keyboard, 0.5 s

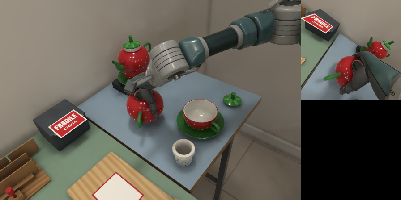R -66 479 516, -1 100 0, -65 0 76, 96, tips 17 -12 123, 21 110 122, 4 112 122, -13 108 121, -28 105 102. Base. Camera 556, -6 66 75, 100 9 0

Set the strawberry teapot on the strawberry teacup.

> d70 r37 s12 q18 x4 thumb -1 0 0
